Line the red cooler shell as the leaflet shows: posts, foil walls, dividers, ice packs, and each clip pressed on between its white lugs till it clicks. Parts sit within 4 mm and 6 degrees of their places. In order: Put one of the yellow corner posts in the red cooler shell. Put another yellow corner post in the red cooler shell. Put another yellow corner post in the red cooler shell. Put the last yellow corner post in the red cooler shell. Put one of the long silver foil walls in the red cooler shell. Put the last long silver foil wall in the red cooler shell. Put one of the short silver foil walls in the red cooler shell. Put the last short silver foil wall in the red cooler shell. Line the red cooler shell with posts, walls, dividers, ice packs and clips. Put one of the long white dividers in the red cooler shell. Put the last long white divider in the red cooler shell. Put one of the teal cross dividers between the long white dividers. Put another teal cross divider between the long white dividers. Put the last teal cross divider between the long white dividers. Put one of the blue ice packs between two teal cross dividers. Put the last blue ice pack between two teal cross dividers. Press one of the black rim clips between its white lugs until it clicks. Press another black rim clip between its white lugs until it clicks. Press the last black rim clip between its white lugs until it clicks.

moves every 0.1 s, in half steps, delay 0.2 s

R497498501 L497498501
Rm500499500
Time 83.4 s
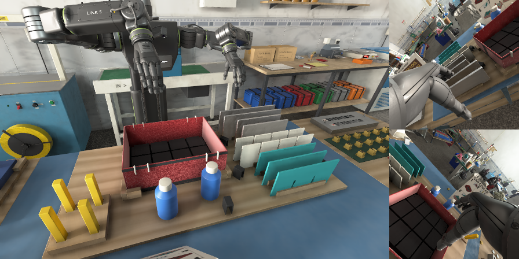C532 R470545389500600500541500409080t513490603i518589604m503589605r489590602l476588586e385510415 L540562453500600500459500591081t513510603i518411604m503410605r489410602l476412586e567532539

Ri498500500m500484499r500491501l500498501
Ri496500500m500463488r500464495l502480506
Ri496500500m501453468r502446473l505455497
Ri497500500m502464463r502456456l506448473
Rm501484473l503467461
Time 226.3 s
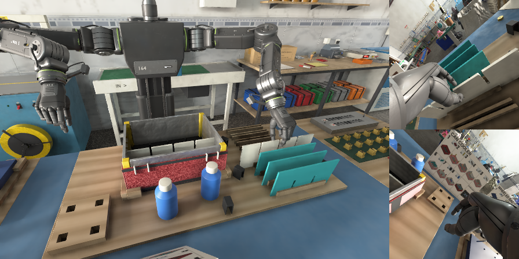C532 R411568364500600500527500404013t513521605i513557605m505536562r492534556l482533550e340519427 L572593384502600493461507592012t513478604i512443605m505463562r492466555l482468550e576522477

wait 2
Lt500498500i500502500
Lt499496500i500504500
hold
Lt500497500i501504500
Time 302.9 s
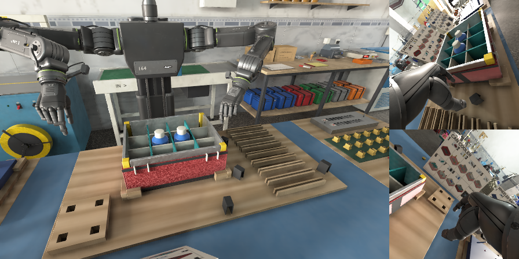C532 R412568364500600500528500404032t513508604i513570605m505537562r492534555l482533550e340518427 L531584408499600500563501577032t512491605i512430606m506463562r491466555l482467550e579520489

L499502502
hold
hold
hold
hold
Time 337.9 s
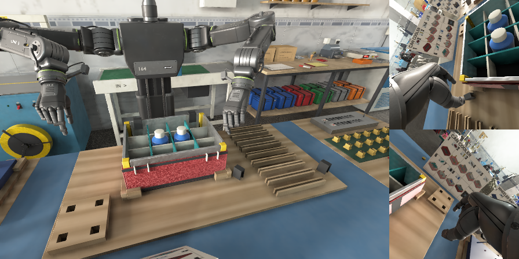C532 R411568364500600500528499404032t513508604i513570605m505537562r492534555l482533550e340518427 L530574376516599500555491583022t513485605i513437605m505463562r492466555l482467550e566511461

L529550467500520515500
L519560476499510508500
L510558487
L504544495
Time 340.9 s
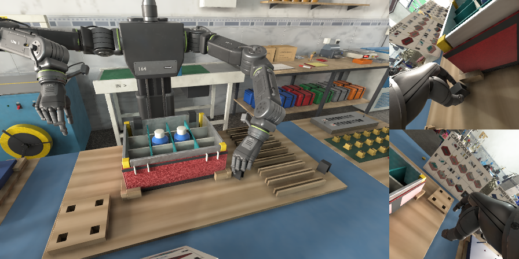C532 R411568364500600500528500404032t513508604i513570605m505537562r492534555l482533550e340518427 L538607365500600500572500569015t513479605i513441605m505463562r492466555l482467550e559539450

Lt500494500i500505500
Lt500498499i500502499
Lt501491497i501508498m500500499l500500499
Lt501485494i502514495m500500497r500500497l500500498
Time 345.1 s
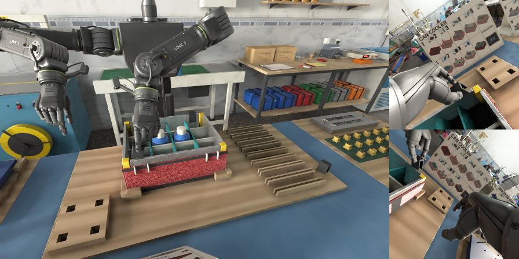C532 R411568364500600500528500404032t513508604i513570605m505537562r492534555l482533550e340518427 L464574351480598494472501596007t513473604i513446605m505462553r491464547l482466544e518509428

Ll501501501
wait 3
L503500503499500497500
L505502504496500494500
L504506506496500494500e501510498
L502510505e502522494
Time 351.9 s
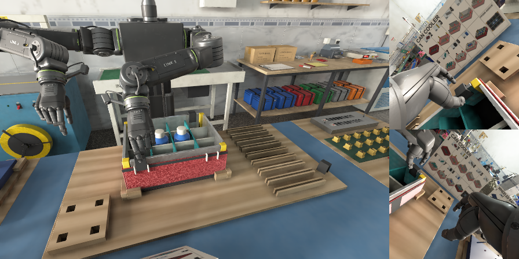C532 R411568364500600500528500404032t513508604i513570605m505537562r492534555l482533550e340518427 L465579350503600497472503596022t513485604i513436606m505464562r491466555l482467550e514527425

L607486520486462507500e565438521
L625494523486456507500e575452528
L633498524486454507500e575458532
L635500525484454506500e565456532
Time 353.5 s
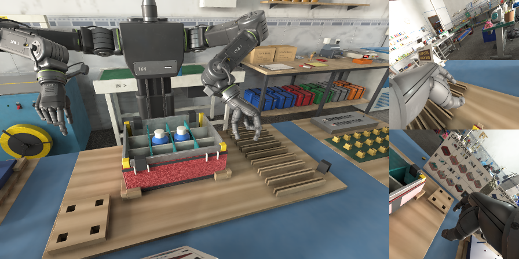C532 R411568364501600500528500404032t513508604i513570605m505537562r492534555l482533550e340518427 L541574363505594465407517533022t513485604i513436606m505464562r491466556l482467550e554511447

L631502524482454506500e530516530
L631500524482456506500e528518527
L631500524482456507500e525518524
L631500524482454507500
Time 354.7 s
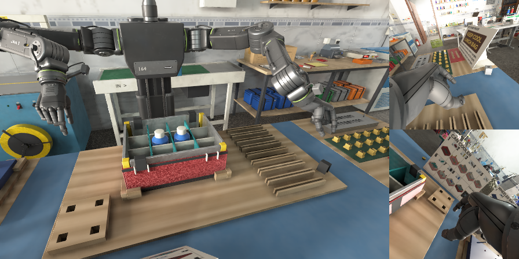C532 R412568364500600500528500404032t513508604i513570605m505537562r492534555l482533550e340518427 L604575373527583452410503456022t513485604i513436606m505464562r491466556l482467550e565520457

L519558506
L507542503
L501524503
hold
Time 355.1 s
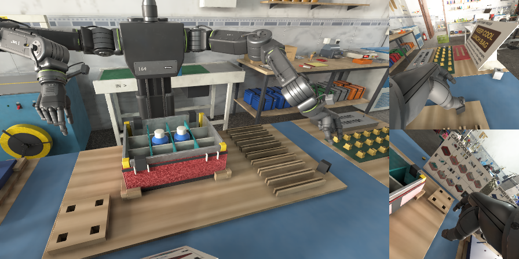C532 R412568364500600500528500404032t513508604i513570605m505537562r492534555l482533550e340518427 L613584375530582451415500448022t513485604i513436606m505464562r491466556l482467550e564527454

hold
hold
hold
hold
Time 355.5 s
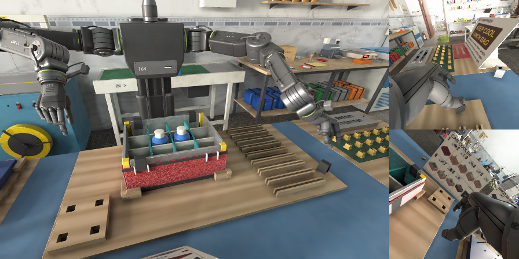C532 R412568364500600500528500404032t513508604i513570605m505537562r492534555l482533550e340518427 L613587375530582451415500448022t513485604i513436606m505464562r491466556l482467550e563529454

hold
L497498503
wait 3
L499512502
L499530502500498500500
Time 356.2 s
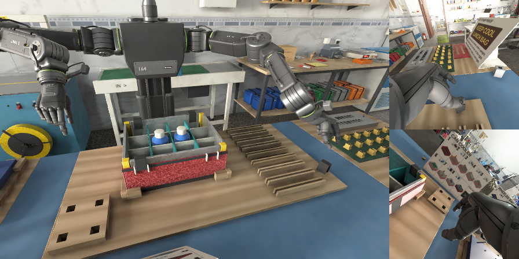C532 R412568364500600500528500404032t513508604i513570605m505537562r492534555l482533550e340518427 L613587375530582451415500448022t513485604i513436606m505464562r491466556l482467550e563529454

L498556499
L498572499
L500578500
L499572502
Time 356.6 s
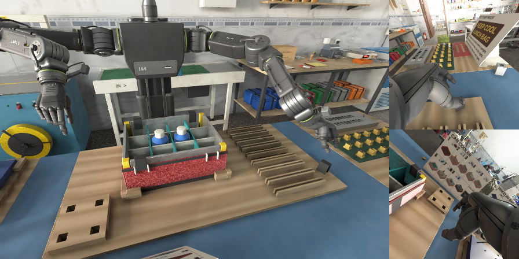C532 R412568364500600500528500404032t513508604i513570605m505537562r492534555l482533550e340518427 L613593374531582451415500447022t513485604i513436606m505464562r491466556l482467550e562531453

L498560504500498500500
L498546504
L498528504
L498514504
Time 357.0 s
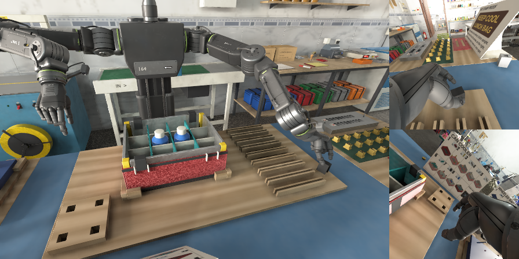C532 R412568364500600500528500404032t513508604i513570605m505537562r492534555l482533550e340518427 L613604374531582452415500447022t513485604i513436606m505464562r491466556l482467550e558539449

hold
hold
hold
Lt500498500i500504500
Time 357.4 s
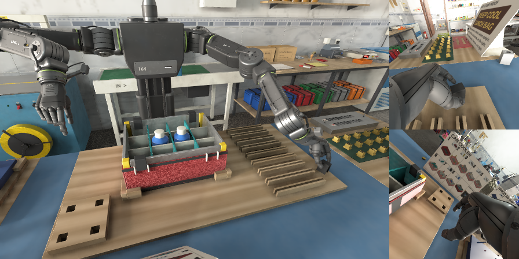C532 R412568364500600500528500404032t513508604i513570605m505537562r492534555l482533550e340518427 L613607374531582452416500446022t513485604i513436606m505464562r491466556l482467550e557542448

Lt500495500i500506500
Li500506500
Li500506500
Lt499497500i500506500
Lt499497500i500506500
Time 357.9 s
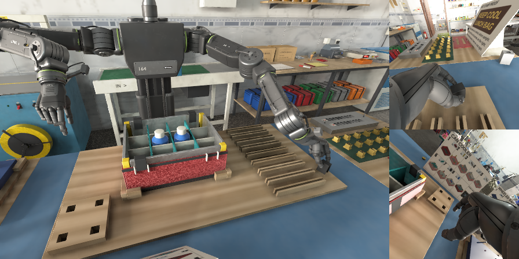C532 R412568364500600500528500404032t513508604i513570605m505537562r492534555l482533550e340518427 L613607374531582452416500446015t513481604i513442606m505464562r491466556l482467550e557542448

Lt500496500i501506500
Lt500496500i501507500
L499494502t500498500i500505499
L499480502t501491498i501511496m500500498r500500498l501500498
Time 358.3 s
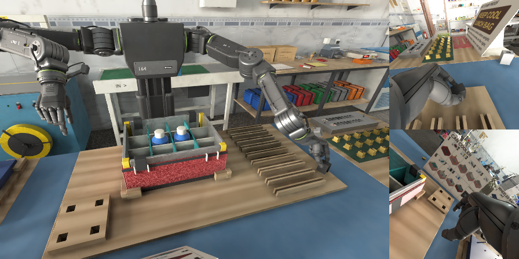C532 R412568364500600500528500404032t513508604i513570605m505537562r492534555l482533550e340518427 L613607374531582452416500446010t512478604i513447606m505464562r491466556l482467550e557542448

L499458502t502484495i503516493m500500497
L500428504t502481494i503517493r500500497e522448514
L500400504t502480494i503518493m500500497l501500498
L498378504m500500497r500500498
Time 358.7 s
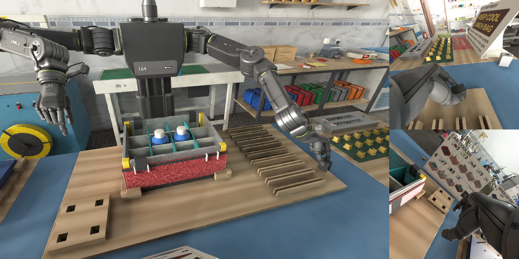C532 R412568364500600500528500404032t513508604i513570605m505537562r492534555l482533550e340518427 L613604374531582452416500446008t513478604i514450605m505464560r492466554l482467549e558541449

L492368503r500500498l501500498
L481376503500504500500m500500497r500500498l500500498
L467394501502510501500
L455422498503522499500m500500497r500500498l500500498e518450529
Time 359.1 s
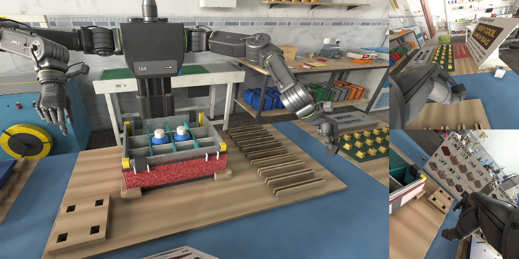C532 R412568364500600500528500404032t513508604i513570605m505537562r492534555l482533550e340518427 L612585374531582452416500446008t513477604i513450606m506463557r492466551l483467547e563529453

L444448498504534500500e519456532
L434468498505544498500e522470535
L425482498505548498500m500499498r500499498l500499499e521476537
L416490497507550499500
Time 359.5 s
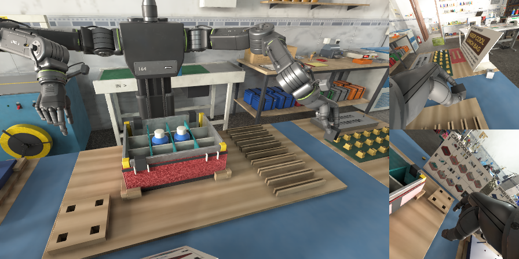C532 R412568364500600500528500404032t513508604i513570605m505537562r492534555l482533550e340518427 L606573374527582450411501455008t513477604i513450606m506463554r492466550l482467545e566520458

L412496497507550499500
L408498496507552499500
L408500496505552498500
L408498496504552500500r500499499l500499499
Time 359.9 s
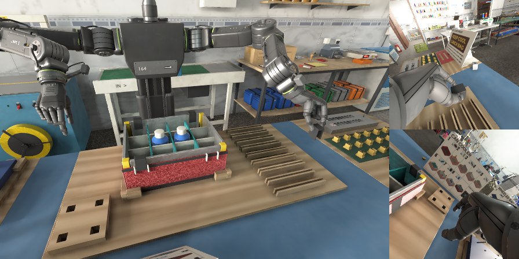C532 R412568364500600500528500404032t513508604i513570605m505537562r492534555l482533550e340518427 L591571372512584447401504484008t513477604i513450606m506462553r492465548l482466544e569517464

L408498496504552500500e505492513
L407498495507552499500e501488507
L407500493507552499500
L407500493507552499500
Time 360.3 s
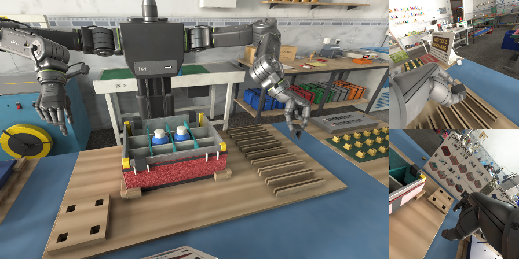C532 R412568364500600500528500404032t513508604i513570605m505537562r492534555l482533550e340518427 L578571371500586448401505509008t513477604i513450606m506462552r492465547l482465543e571516468

L409500494505552498500
L409498494505550498500
L408498496504550500500e493490491
L407498495504550500500
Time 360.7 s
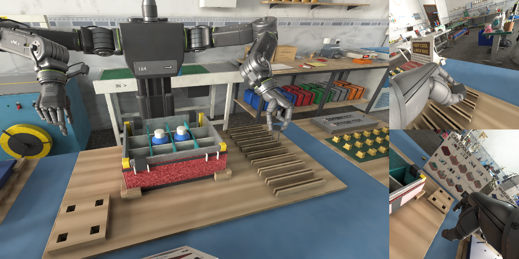C532 R411568364500600500528500404032t513508604i513570605m505537562r492534555l482533550e340518427 L562571370487588454407506537008t513477604i513450606m506462552r492465547l482465543e571515468

L407498493505552498500
L407498493505552498500
L409498494507552499500
L409498494507550499500e481490472
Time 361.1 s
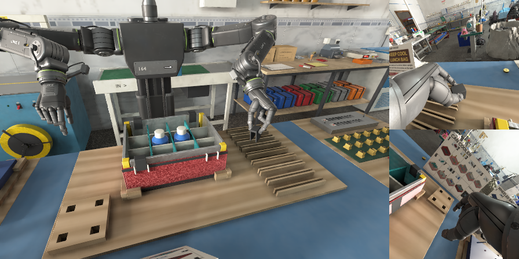C532 R411568364500600500528500404032t513508604i513570605m505537562r492534555l482533550e340518427 L545571368475589463424505565008t513477604i513450606m506462552r492465547l482465543e570514467

L407498493505550498500e477486468
L407498493505550498500e472482464
L410498492504550500500
L420498494504544500500
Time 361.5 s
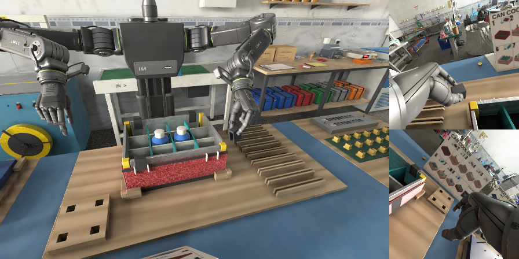C532 R412568364500600500528500404032t513508604i513570605m505537562r492534555l482533550e340518427 L530571367467591475445503584008t513477604i513450606m506462552r492465547l482465543e567512462

L433500495504538500500
L452508499503526499500
L471514501502516501500
L486512503
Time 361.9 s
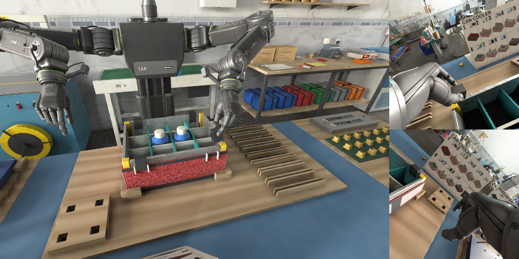C532 R411568364500600500528500404032t513508604i513570605m505537562r492534555l482533550e340518427 L518571366463592486465501594008t513477604i513450606m506462552r492465547l482465543e563510457

L495506502
hold
hold
hold
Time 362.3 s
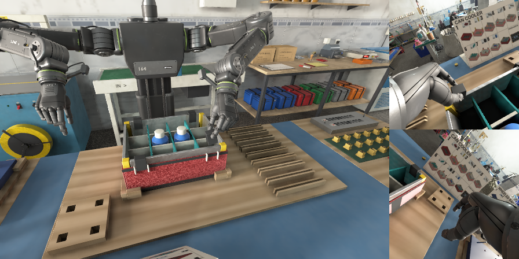C532 R411568364500600500528500404032t513508604i513570605m505537562r492534555l482533550e340518427 L514573366462592489472500596008t513477604i513450606m506462552r492465547l482465543e562511455

Lr499499500l501501502
hold
hold
Ll501501501
hold
Lr500500499l501501501
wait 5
L501500503
hold
hold
L502500501501500498500
L503504499505496498500
L502508496508492497500
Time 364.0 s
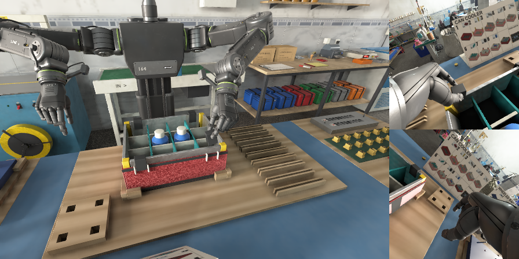C532 R411568364500600500528500404032t513508604i513570605m505537562r492534555l482533550e340518427 L514573366462592489472500596008t513477604i513450606m506462552r491464547l483467545e562511455

L502510494511492496500
L502512496
L501512498
L501514503501498498500
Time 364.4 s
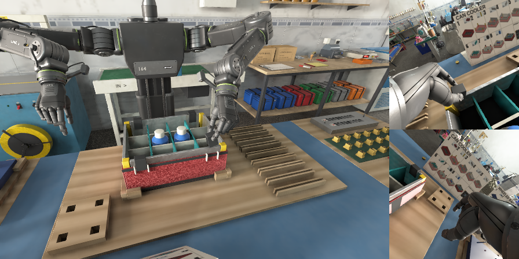C532 R411568364500600500528500404032t513508604i513570605m505537562r492534555l482533550e340518427 L514575365464593492469496595008t513477604i513450606m506462552r491464547l483467545e560511453

L501512503
L502512501
L501512498
L501512498
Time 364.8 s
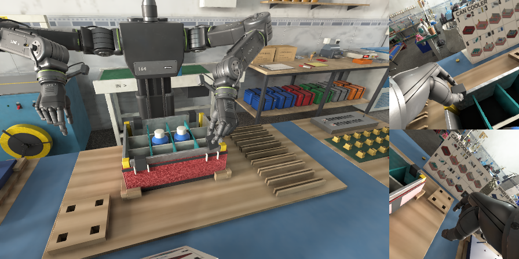C532 R411568364500600500528500404032t513508604i513570605m505537562r492534555l482533550e340518427 L514577365465593492468496595008t513477604i513450606m506462552r491464547l483467545e560512452

L500512500
L499510502
L497508501
L496504500
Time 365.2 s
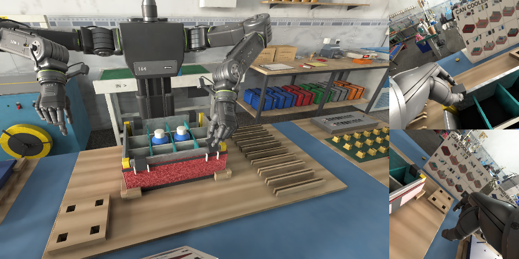C532 R411568364500600500528500404032t513508604i513570605m505537562r492534555l482533550e340518427 L514579364465593492468496595008t513477604i513450606m506462552r491464547l483467545e559513451

L496504500498500504500e495498496
L501504503496500514500
L507506505494500524500
L512508507492500529500
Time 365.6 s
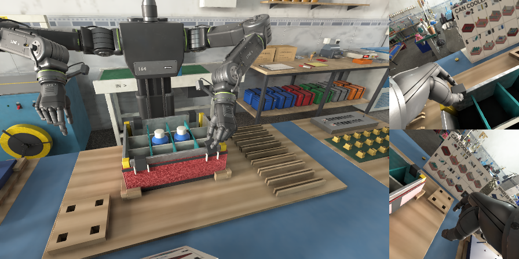C532 R411568364500600500528500404032t513508604i513570605m505537562r492534555l482533550e340518427 L514580364464593492468496595008t513477604i513450606m506462552r491464547l483467545e559513451

L514510508491500531500
L515512506492500523500
L511512505
L505512504498500506500
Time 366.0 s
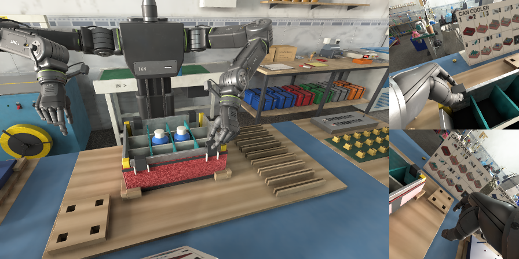C532 R411568364500600500528500404032t513508604i513570605m505537562r492534555l482533550e340518427 L515582364450586488469495595008t513477604i513450606m506462552r491464547l483467545e562517454

L501512503
L501514503
L501514503
L501512503
